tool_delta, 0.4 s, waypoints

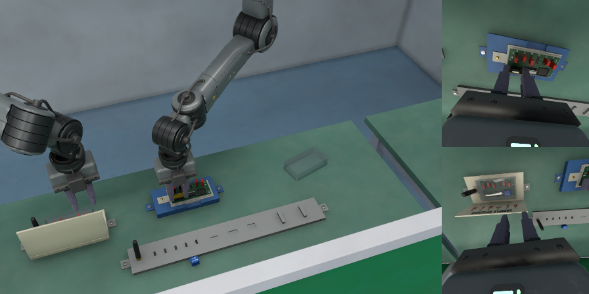R -317 809 653, 0 100 0, 91 0 42, 28. L -120 918 763, 0 100 0, 95 0 32, 27. Base. Camera 969, -1 70 71, 100 1 0

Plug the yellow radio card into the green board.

R500500500 L500500511500500500490
